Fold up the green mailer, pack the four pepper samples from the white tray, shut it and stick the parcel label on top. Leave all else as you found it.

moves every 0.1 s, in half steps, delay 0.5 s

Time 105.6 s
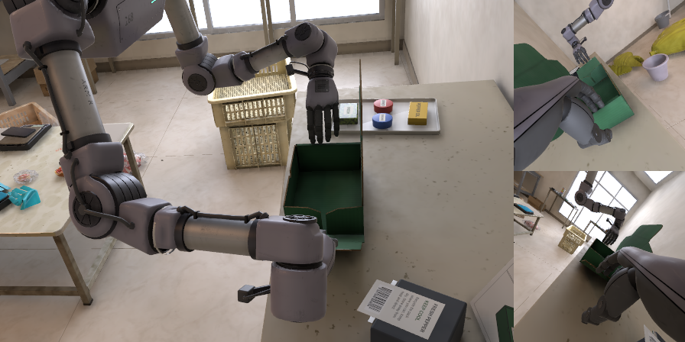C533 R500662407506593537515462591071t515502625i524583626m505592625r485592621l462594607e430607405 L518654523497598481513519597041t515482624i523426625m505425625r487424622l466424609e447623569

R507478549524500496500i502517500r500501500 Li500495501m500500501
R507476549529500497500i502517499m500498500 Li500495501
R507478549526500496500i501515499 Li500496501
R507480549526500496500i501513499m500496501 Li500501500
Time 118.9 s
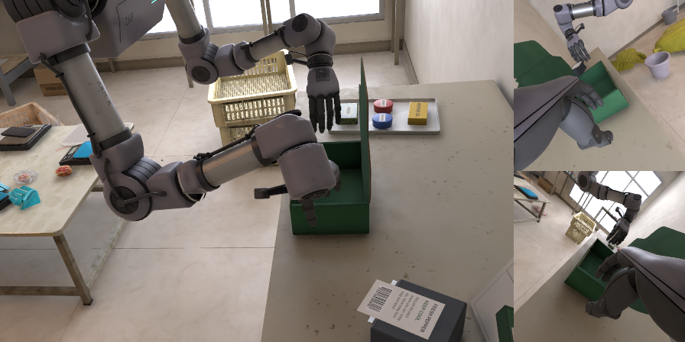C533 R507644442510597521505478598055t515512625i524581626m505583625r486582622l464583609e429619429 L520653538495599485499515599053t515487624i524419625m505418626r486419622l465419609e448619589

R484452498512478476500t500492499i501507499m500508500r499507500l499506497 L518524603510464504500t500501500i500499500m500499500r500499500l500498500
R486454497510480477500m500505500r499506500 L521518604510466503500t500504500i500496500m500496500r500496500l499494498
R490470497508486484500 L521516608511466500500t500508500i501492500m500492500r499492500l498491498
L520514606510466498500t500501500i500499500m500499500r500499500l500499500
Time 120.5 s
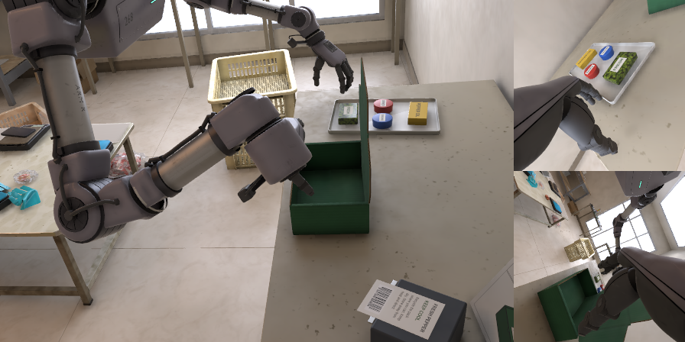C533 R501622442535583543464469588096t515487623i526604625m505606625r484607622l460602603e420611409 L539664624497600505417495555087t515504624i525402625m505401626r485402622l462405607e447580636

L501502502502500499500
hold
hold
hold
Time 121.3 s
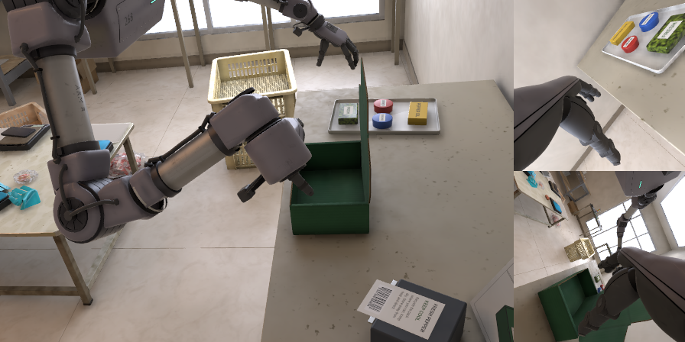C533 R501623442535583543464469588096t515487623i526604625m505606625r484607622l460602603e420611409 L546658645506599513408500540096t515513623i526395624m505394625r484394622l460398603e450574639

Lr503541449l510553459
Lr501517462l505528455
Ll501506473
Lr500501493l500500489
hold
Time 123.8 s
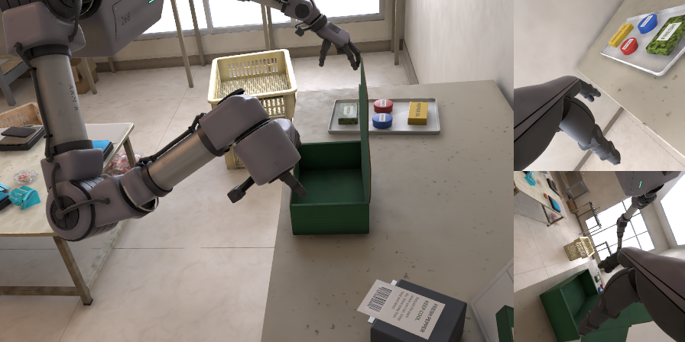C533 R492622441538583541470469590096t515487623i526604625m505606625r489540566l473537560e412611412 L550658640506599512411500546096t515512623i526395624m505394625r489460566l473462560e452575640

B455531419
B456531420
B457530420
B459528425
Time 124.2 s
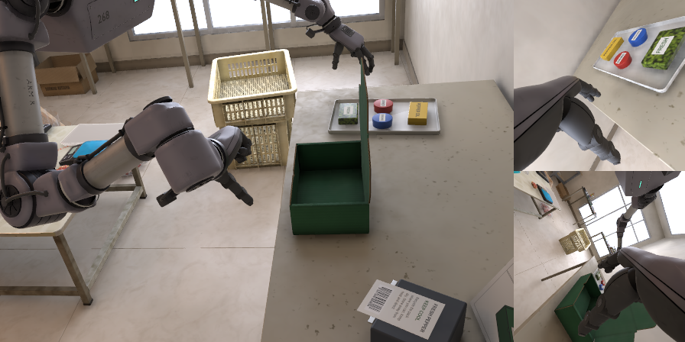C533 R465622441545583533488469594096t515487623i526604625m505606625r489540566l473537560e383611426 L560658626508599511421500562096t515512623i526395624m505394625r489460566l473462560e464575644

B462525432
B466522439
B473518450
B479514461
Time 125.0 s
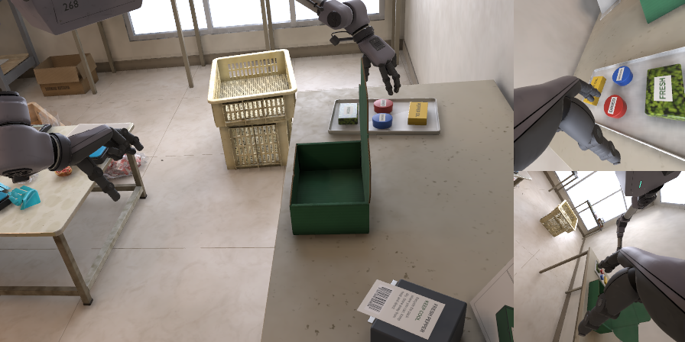C533 R413623458554583513525469592096t515487623i526604625m505606625r489540566l473537560e330611478 L572658592512599507451500587096t515512623i526395624m505394625r489460566l473462560e491575645

hold
hold
hold
hold
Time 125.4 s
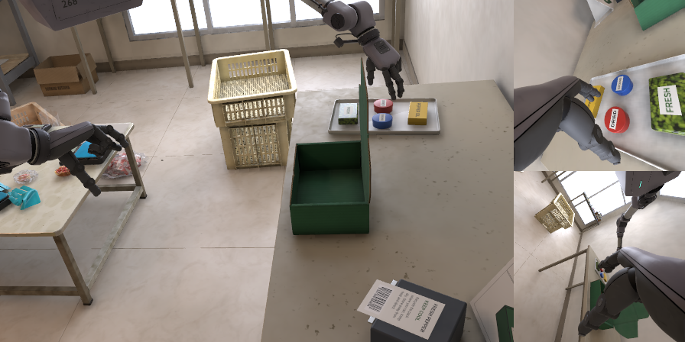C533 R410623460555583511528469591096t515487623i526604625m505606625r489540566l473537560e325611486 L573658588512599506454500589096t515512623i526395624m505394625r489460566l473462560e494574645

hold
hold
hold
hold
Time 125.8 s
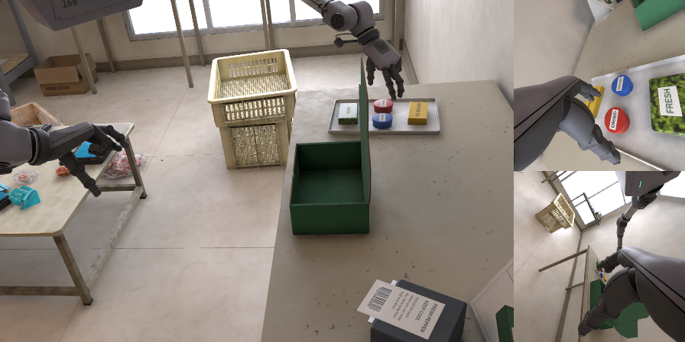C533 R410623460555583511528469591096t515487623i526604625m505606625r489540566l473537560e326611485 L573658588512599506454500589096t515512623i526395624m505394625r489460566l473462560e494574645

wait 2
L499504498t500497501i500502501m500503500
L501506497t500495502i500504501m500502500
L500508496t500496501m500504500
L501508497t500492502i500503501m500501500r500499499l500500499
L501508497t500498500i500501500
L501508497t500496500i500504500m500503500
L500508496m500505500
L501510497i500503500r500500501
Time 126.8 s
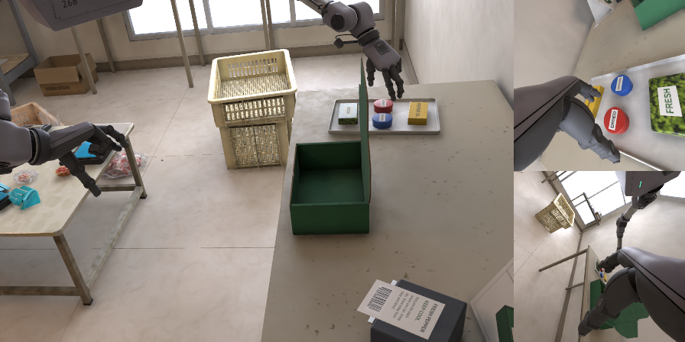C533 R410623460555583511528469591096t515487623i526604625m505606625r489540566l473537560e326611485 L573659588512599506454500589096t515509624i526399625m505396625r489460566l473462560e494576644

L499510498i500504500m500505500l500500501
L500508496t500498500m500505500
L501508497t500502500i500504500m500505500
L501510497t500504499i500499500m500501500
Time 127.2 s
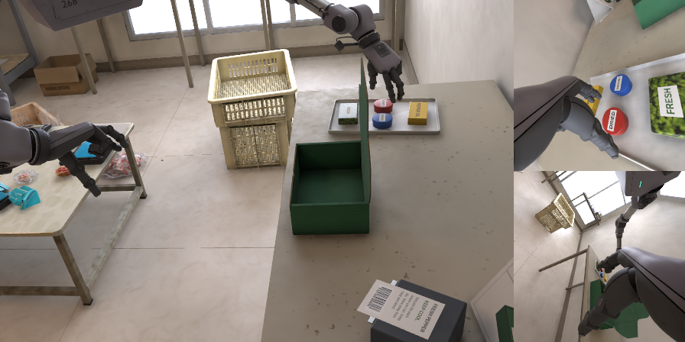C533 R410623460555583511528469591096t515487623i526604625m505606625r489540566l473537560e326611485 L573661587512599506454500589088t515505624i525402626m505400625r489459566l473462559e493579643

L500524500t500498500i500502500m500503500r500500499l500500499
L499538498t500501500i500500499m500501500
L499538498t500498500i500502500m500502500
L500528500t500498499i500501500
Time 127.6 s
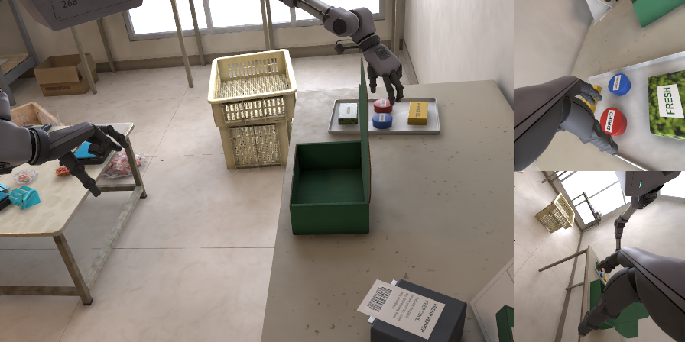C533 R410623460555583511528469591096t515487623i526604625m505606625r489540566l473537560e326611485 L573662587512599506454500589081t515502625i525406626m505405625r489460566l473462560e492582641

L503514501t500498499r500500501l500500501
Lt500498499
L500500500i500499500
Lt500495501i500502500m500503500r500500499l500500499
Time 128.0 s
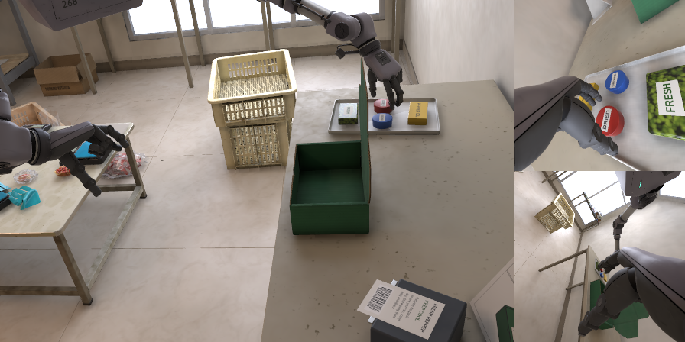C533 R410623460555583511528469591096t515487623i526604625m505606625r489540566l473537560e326611485 L573668586512599506454500589081t515504625i525408625m505408625r489459566l473462559e490588637

Lt500498500i500501500m500501500r500501500l500500499
Lt500495500i500504500m500504500
Li500504500m500505500
Lt500496500i500504500l500500501
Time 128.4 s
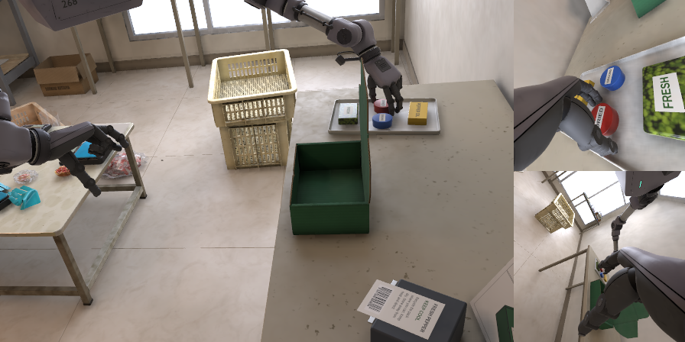C533 R410623460555583511528469591096t515487623i526604625m505606625r489540566l473537560e326611485 L573671586512599506454500589077t515500624i525408626m505408625r489460566l473462560e490589636

Lt500495500i500504500m500505500
Lt500495500i500504500m500505500
Lt500496500i500504500m500505500
Lt500496500i500505500m500505500
Lt500496500i500505500m500505500
Lt500496500i500505500m500505500
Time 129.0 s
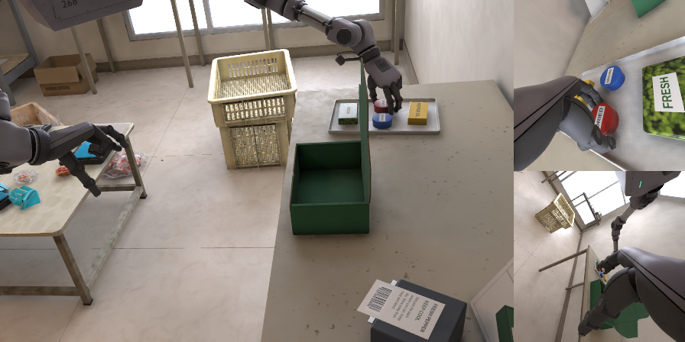C533 R410623460555583511528469591096t515487623i526604625m505606625r489540566l473537560e326611485 L573671586512599506454500589064t515494624i524414626m505415625r489460566l473462560e490589636

Lt500496500i500505500m500505500
Lt500499500i500501500m500501500
Lt500494500i500501500m500502499r500499499l500500499
Lt500489499i500503499m500504498r500500497l500500497
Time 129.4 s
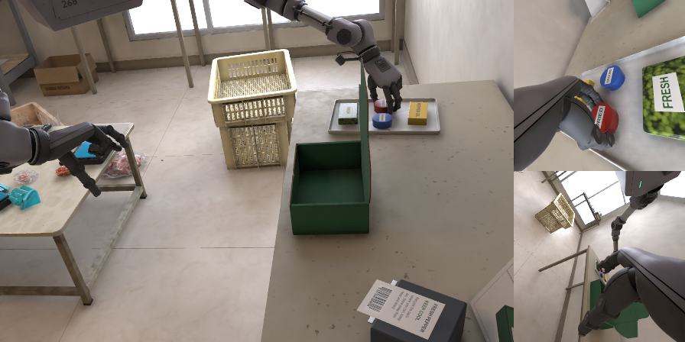C533 R410623460555583511528469591096t515487623i526604625m505606625r489540566l473537560e326611485 L573671586512599506454500589054t515489624i524419626m505420626r489460566l473462560e490589636

Lt500487498i500505499m500505498
L500492500t501489499r500500497
L495456498t501488499i499507500m500507499r500500497l500500498
L485420491r500500497l500500498
L460420471500502500500r500500497l500500498
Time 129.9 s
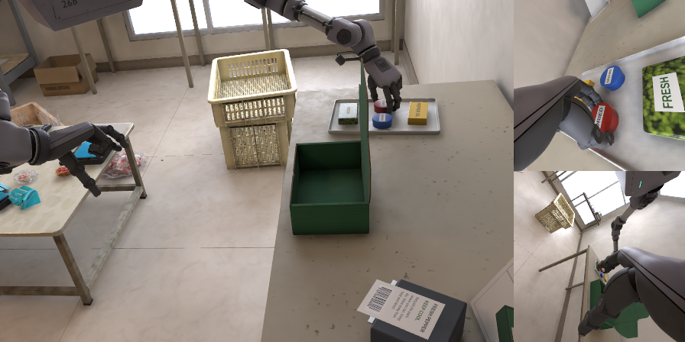C533 R410623460555583511528469591096t515487623i526604625m505606625r489540566l473537560e326611485 L573671586512599506454500589050t515487624i523421625m505423625r489460565l473462558e490589636

L432444450500506500500r500500497l500500498
L411466435498508501500
L406476435498508501500r500499497l500499498
L409480436498506501500
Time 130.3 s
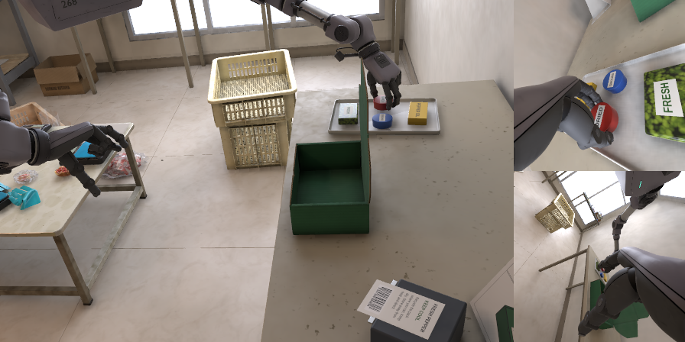C533 R410623460555583511528469591096t515487623i526604625m505606625r489540566l473537560e326611485 L571660585513599507454500589049t515487624i523422626m505424625r489460561l473462556e492581642

L406480435499506503500
L408480434499508503500r500499499l500499498
L412480433500508500500
L422482426500508500500
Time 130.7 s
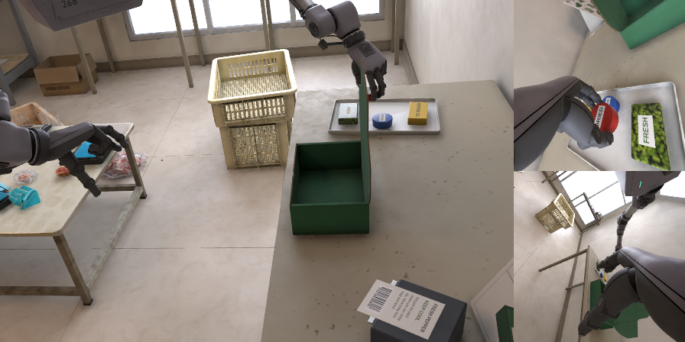C533 R410623460555583511528469591096t515487623i526604625m505606625r489540566l473537560e326611485 L556653574513599506458500591049t515487624i523422626m505424625r489460558l473462554e492571650

L431486416500508500500r500498499l500499499
L450490399500508500500
L468494392500508500500
L481498387499508503500
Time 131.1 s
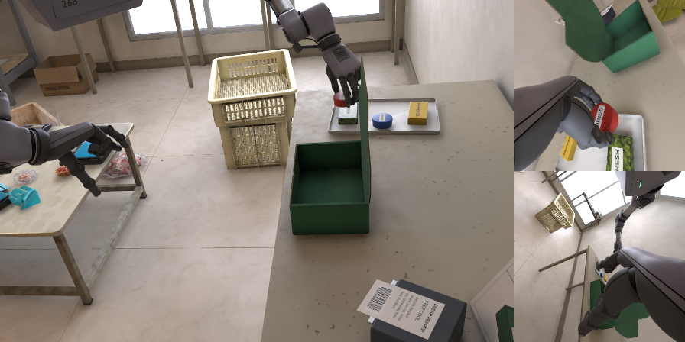C533 R410623460555583511528469591096t515487623i526604625m505606625r489540566l473537560e326611485 L535649559514599505463500593049t515487624i523422626m505424625r488458556l472461551e485579650

L488500386501508502500
L488500386500508500500
L486500387500508500500
L486500387500508500500
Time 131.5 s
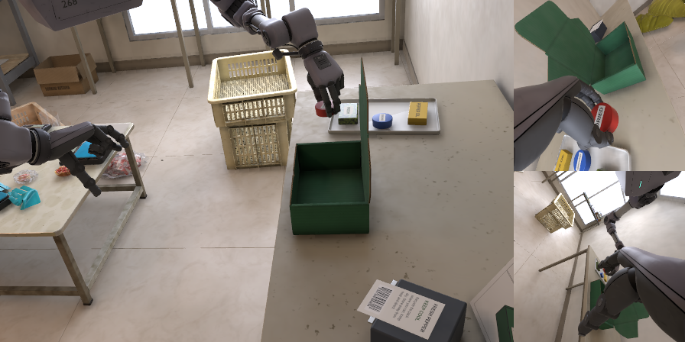C533 R410623460554583511528469591096t515487623i526604625m505606625r489540566l473537560e326611485 L525647539514599504469500595049t515487624i523422626m505424625r488457555l472460551e469608631

L487498389500508500500
L489498409
L492500434500504500500
L497500467
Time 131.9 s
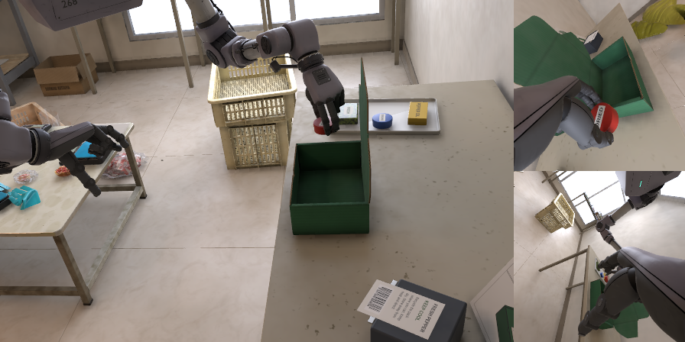C533 R410623460554583511528469591096t515487623i526604625m505606625r489540566l473537560e326611485 L523647519513599504474500596049t515487624i523422626m505424625r488457555l472460551e459621597

L499500487
hold
hold
L501536502
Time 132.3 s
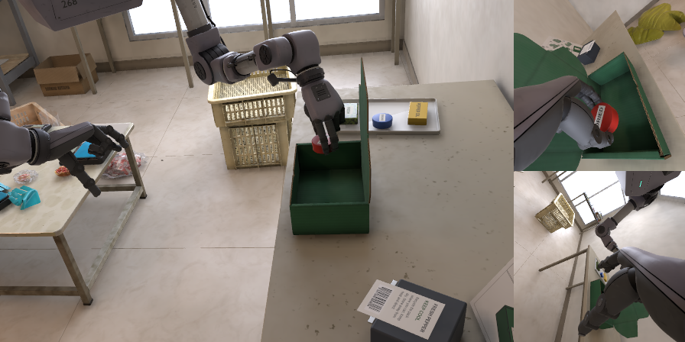C533 R410623460555583511528469591096t515487623i526604625m505606625r489540566l473537560e326611485 L520647498513599503478500598049t515487624i523422626m505424625r488457555l472460551e454620575

L503570501
L501590502
L499584498
L499566498t502487499m500506499
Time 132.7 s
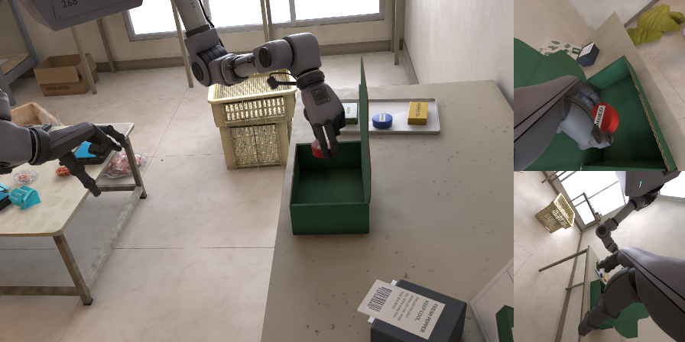C533 R410623460555583511528469591096t515487623i526604625m505606625r489540566l473537560e326611485 L520647498513599503478500598049t515487624i523422626m505424625r488457555l472460551e454620573

L500546500
L501528502
L500520500t501491499i500505499m500504499
L500510500t500497500i500502500m500502500
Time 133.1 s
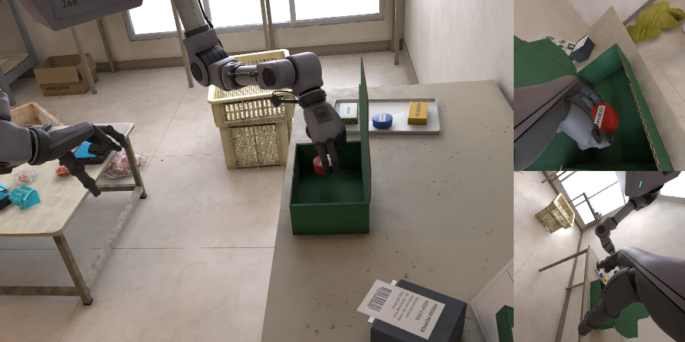C533 R410623460555583511528469591096t515487623i526604625m505606625r489540566l473537560e326611485 L520665498513599503478500598049t515487624i523422626m505424625r488456555l472460551e453620575

Lt499500500i500499500m500499500
Lt500501500
Li500499500m500499500
Lt500501500i500499500m500499500
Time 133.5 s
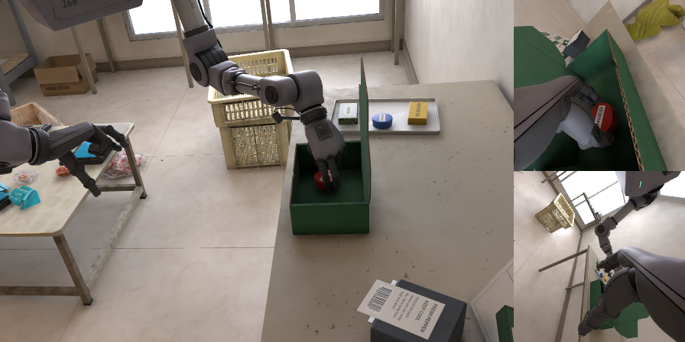C533 R410623460555583511528469591096t515487623i526604625m505606625r489540566l473537560e326611485 L520670498513599503478500598049t516487625i523422626m505424626r488456555l472460551e452620575

Lt500503500i500497500m500497500
Lt500506500i501493500m500492500r500501503l500501502
Lt500508500i501491500m500489500r500501505l500501504
Li501492500r500501505l500501505
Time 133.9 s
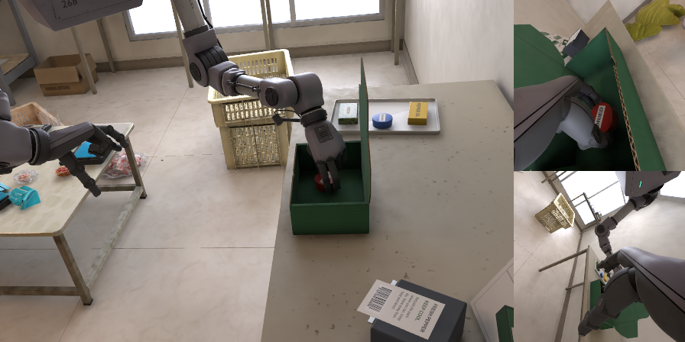C533 R410623460555583511528469591096t515487623i526604625m505606625r489540566l473537560e326611485 L520671498513599503478500598052t516489625i523421626m505422626r488456555l472460551e452620575

Lt500502500r500501505l500501505
Li500499500r500501505l500501504
L500494500r500501504l500501504
L500458500r500501503
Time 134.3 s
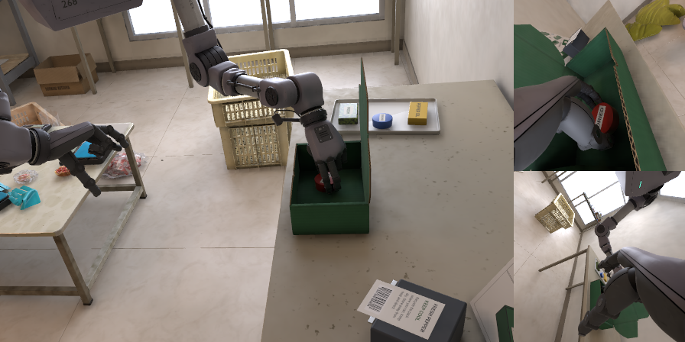C533 R410623460555583511528469591096t515487623i526604625m505606625r489540566l473537560e326611485 L520671498513599503478500598065t516494625i524414626m505415626r488457558l472461552e452620575

L501418502r500501502
L502396510500498500500
L502402527t499501500i500498500m500498500
L505436560500496500500
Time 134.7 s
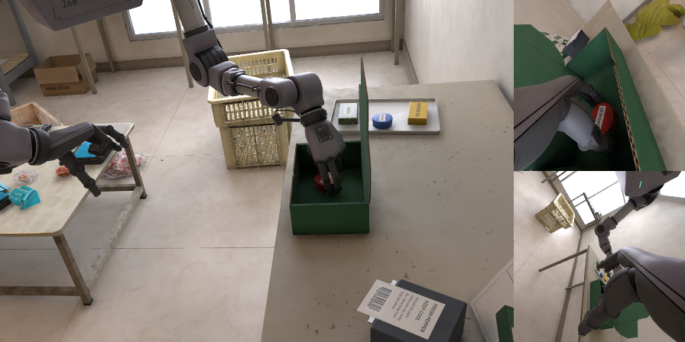C533 R410623460555583511528469591096t515487623i526604625m505606625r489540566l473537560e326611485 L520670498513599503478500598071t516496625i524410626m505410626r489459564l473462559e452620575

L511468591500494500500
L512492608501492502500t500501500
L513498609501492502500
L514498609500492500500
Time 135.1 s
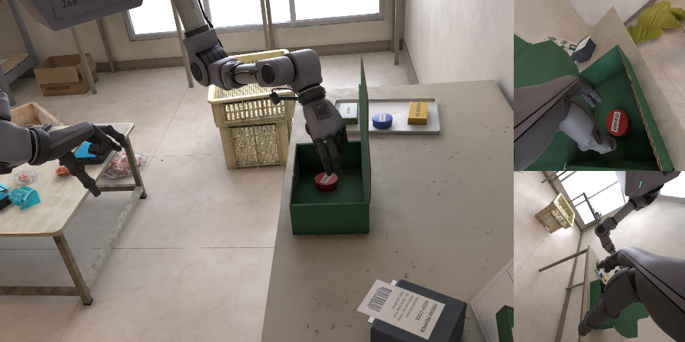C533 R410622460555583511528469591096t515487623i526604625m505606625r489540566l473537560e326611485 L521652500514599503477500597071t515497625i524410626m505410626r489460566l473462560e453620576

L514498607500492500500
L513498609500492500500
L514500607500492500500
L526502600500492500500
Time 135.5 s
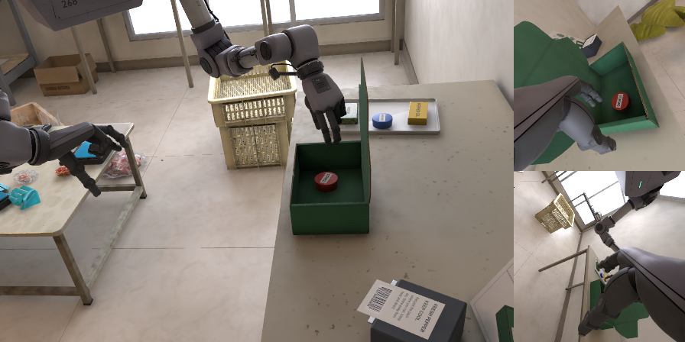C533 R410623460555583511528469591096t515487623i526604625m505606625r489540566l473537560e326611485 L523648523513599504472500596074t515498625i525408626m505408626r489460566l473462560e459621599

L542506591501490502500
L569514567501490502500
L589522543500492500500
L598526529499492498500
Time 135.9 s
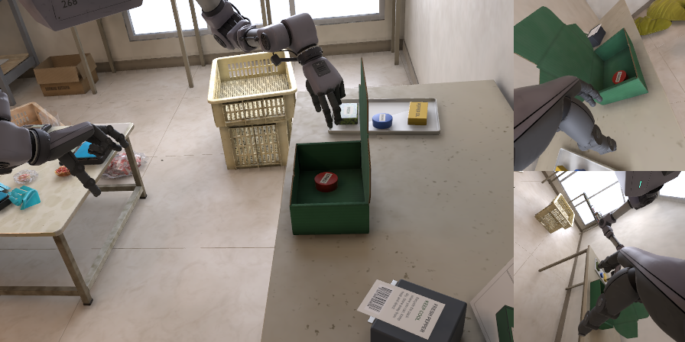C533 R410622460555583511528469591096t515487623i526604625m505606625r489540566l473537560e326611485 L526648545514599505466500594074t515498625i525408626m505408626r489460566l473462560e468608631

L601526525499492498500
L602526527500492500500
L599526526500492500500
L579522519
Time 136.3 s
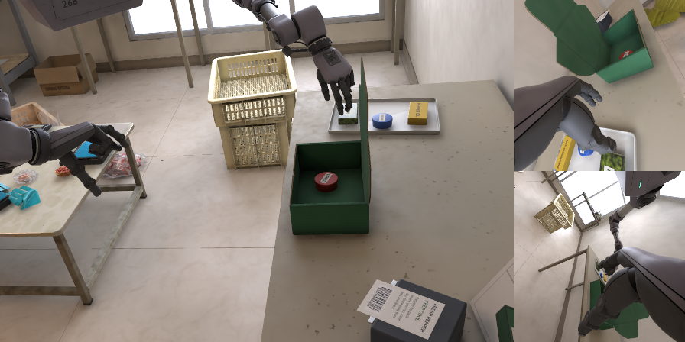C533 R410623460555583511528469591096t515487623i526604625m505606625r489540566l473537560e326611485 L541651558512599505460500592074t515498625i525408626m505408626r489460566l473462560e482589645

L555516514501496497500
L529508508
L510504503
hold
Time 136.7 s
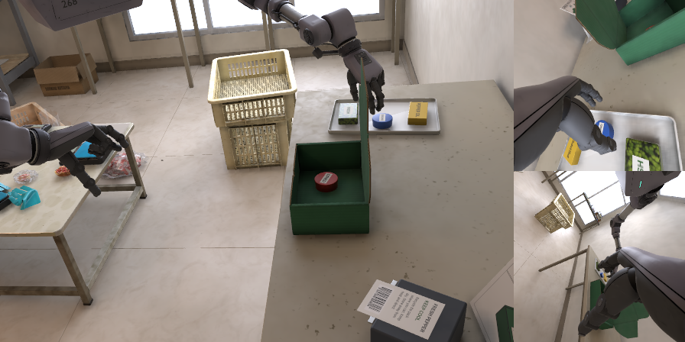C533 R410623460555583511528469591096t515487623i526604625m505606625r489540566l473537560e326611485 L560656563512599506456500590074t515498625i525408626m505408626r489460566l473462560e487591637

hold
L500520500
L500540500
L499552498
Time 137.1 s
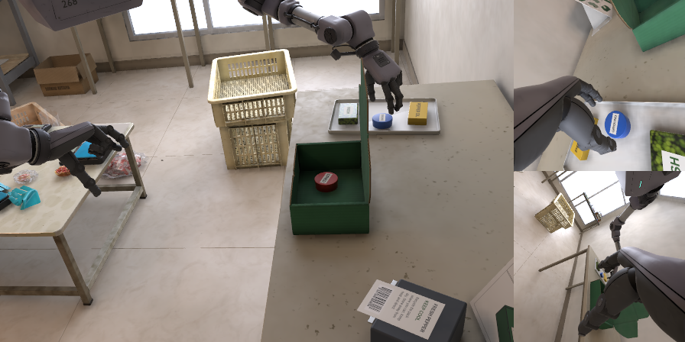C533 R410623460555583511528469591096t515487623i526604625m505606625r489540566l473537560e326611485 L568658564513599506454500589074t515498625i525408626m505408626r489460566l473462560e489593632

L500550500
L501540502
L500528500
L500516500
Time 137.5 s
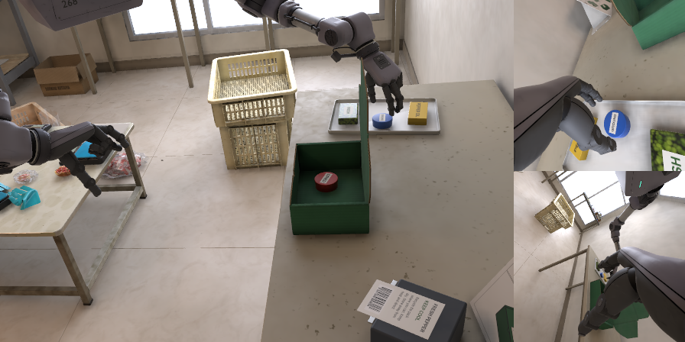C533 R410623460555583511528469591096t515487623i526604625m505606625r489540566l473537560e326611485 L568663565512599506454500589074t515498625i525408626m505408626r489460566l473462560e488596630

hold
hold
Lt500499500m500501500
Lt500496500i500503500m500505500
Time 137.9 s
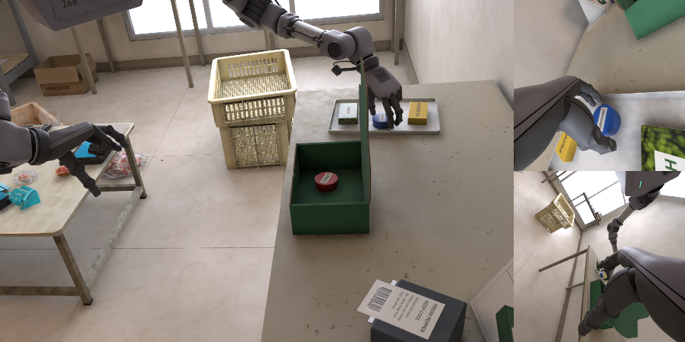C533 R410623460555583511528469591096t515487623i526604625m505606625r489540566l473537560e326611485 L568671564513599506454500589074t515498625i525408626m505408626r489460566l473462560e486601625

hold
Lt500496500m500505500
Lt500496500i500503500m500505500
Lt500496500m500505500
Lt500496500m500505500
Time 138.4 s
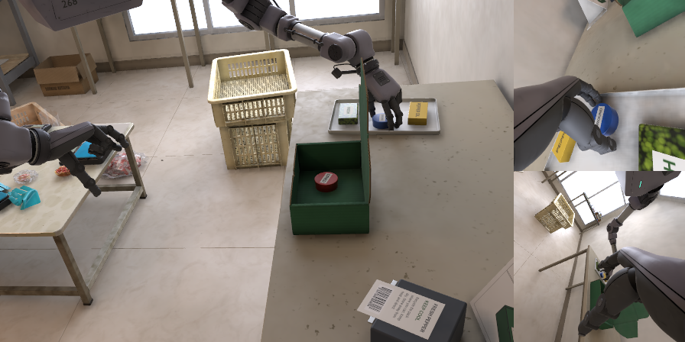C533 R410623460555583511528469591096t515487623i526604625m505606625r489540566l473537560e326611485 L568671564513599506454500589072t515497625i525409626m505410626r489460566l473462560e485601624

Lt500496500i500503500m500505500
Lt500496500m500506500
Lt500496500m500506500
Lt500496500i500503500m500506500
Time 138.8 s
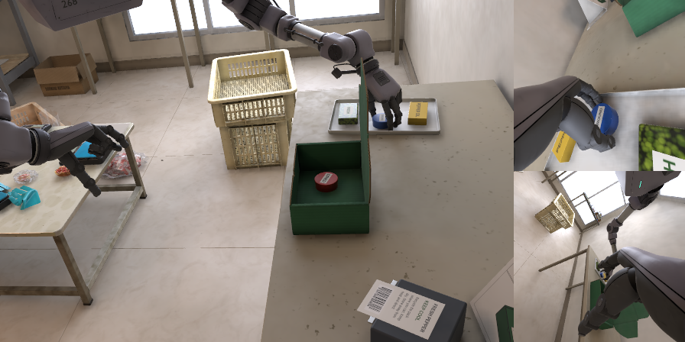C533 R410623460555583511528469591096t515487623i526604625m505606625r489540566l473537560e326611485 L568671564513599506454500589061t515491625i524413626m505417626r489460566l473462560e485601624

Lt500501500i500504500m500500499
Lm500500499
Li500504499
Li500505500
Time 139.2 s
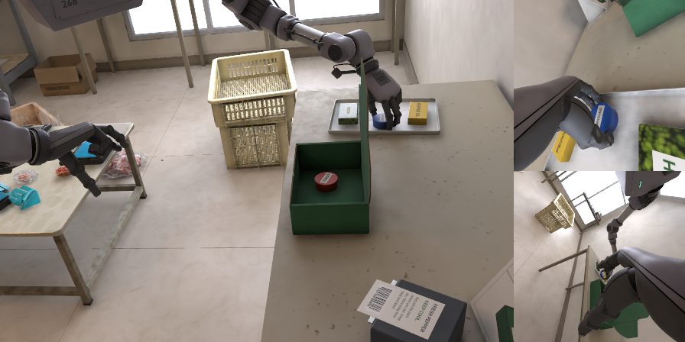C533 R410623460555583511528469591096t515487623i526604625m505606625r489540566l473537560e326611485 L568671565513599506454500589054t515488625i524416626m505423626r489460566l473462560e485601624

Li500505500
Li500505500
Lt500496500i500501500m500501500
Lt501491499i500502499m500503499r500500498l500500498
Lt501486499i500504499m500505499r500500497
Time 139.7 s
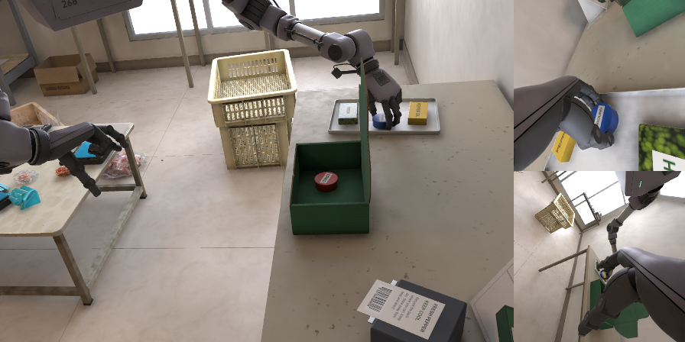C533 R410623460555583511528469591096t515487623i526604625m505606625r489540566l473537560e326611485 L568671565513599506454500589053t515490625i523421625m505422625r489460566l473462560e485601624

L500492500t501488499i500505499m500505499l500500497
L496456500t500488499i499508499m500507499r500500497
L486420497r500500497l500500498
L457418490500504500500l500500498
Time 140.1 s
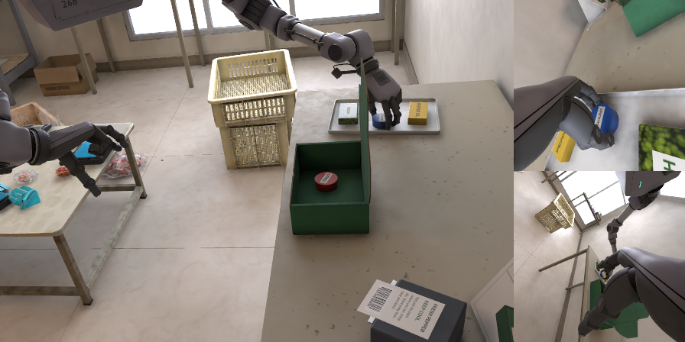C533 R410623460555583511528469591096t515487623i526604625m505606625r489540566l473537560e326611485 L568671565513599506454500589050t515488624i523422625m505423625r489460565l473462559e485601624

L423438480501506502500t501488499r500500497l500500498
L401460474501508502500
L394470472499508503500r500499497l500499498
L398474473498508501500
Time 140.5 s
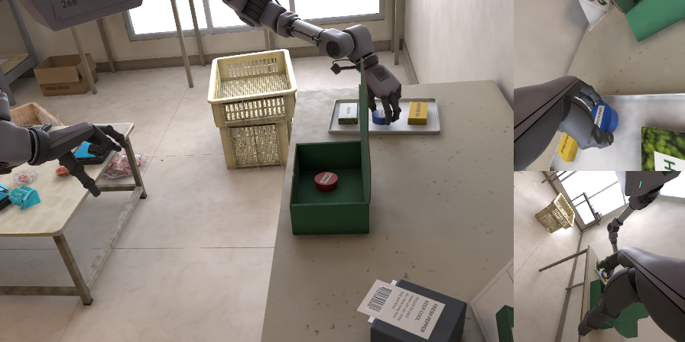C533 R410622460555583511528469591096t515487623i526604625m505606625r489540566l473537560e326611485 L566663564513599506454500589049t515488624i523423625m505424625r489460562l473462556e487597630

L398474468498508501500
L407478452501510502500r500499498l500499498
L421482433501510502500
L446488412500510500500
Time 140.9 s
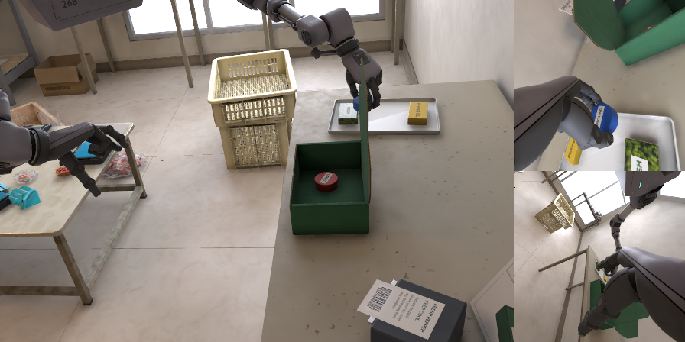C533 R410623460555583511528469591096t515487623i526604625m505606625r489540566l473537560e326611485 L546652559513599506459500591049t515488624i523423625m505424625r488459558l473462554e484589642

L469494398500508500500
L483498390501508502500
L487498389501510502500
L487500391500510500500
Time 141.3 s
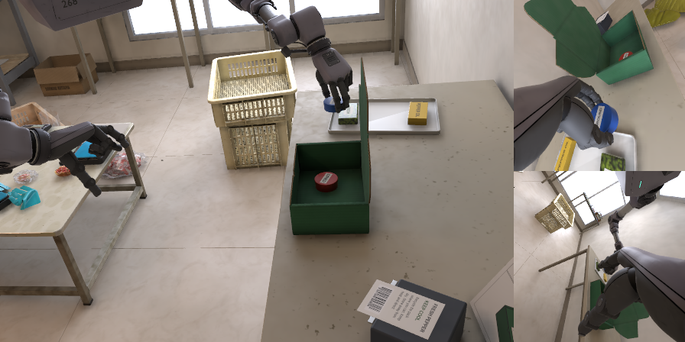C533 R410623460555583511528469591096t515487623i526604625m505606625r489540566l473537560e326611485 L528647548513599505465500594049t515488624i523423625m505424625r488458556l472461552e475597641

L487500389500508500500
L487500389500508500500
L489500394500508500500
L490500413499506498500
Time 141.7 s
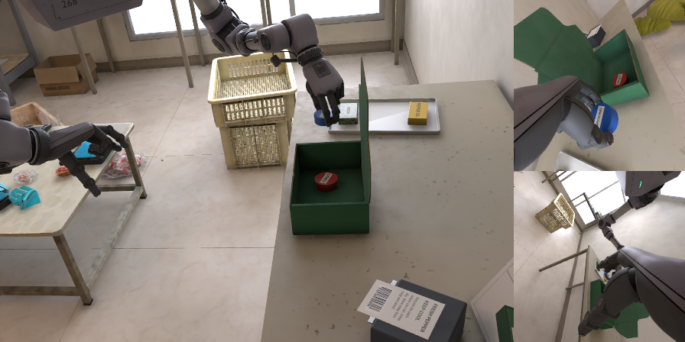C533 R410623460554583511528469591096t515487623i526604625m505606625r489540566l473537560e326611485 L524647526513599504471500596049t515488624i523423625m505424625r488458556l472461551e463618611

L491498437499504498500
L496498469
L500500489
hold
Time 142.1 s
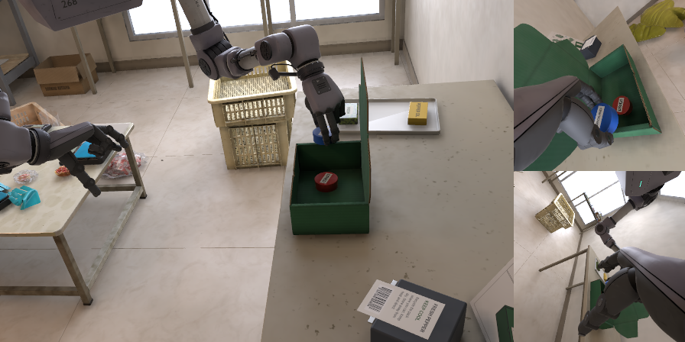C533 R410623460555583511528469591096t515487623i526604625m505606625r489540566l473537560e326611485 L521647504513599504477499597049t515488624i523423625m505424625r488458556l472461551e456621582

hold
L501524502
L501548502
L499562503
